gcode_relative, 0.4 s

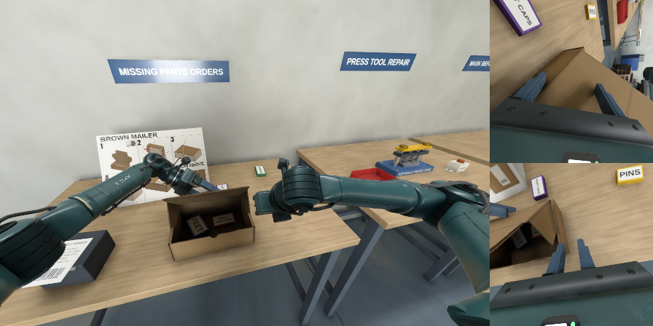R 443 -166 143, 59 4 -81, -2 -100 -6, 24. L 583 -11 111, -16 -78 -60, -57 -42 70, 93. Base. Camera 117 -22 490, 85 -21 -48, -24 -97 0

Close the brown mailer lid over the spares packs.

T1 G91 G1 X0.6 Y-5.1 Z8.7 A13.4 B7.7 C-1.2 S40.0
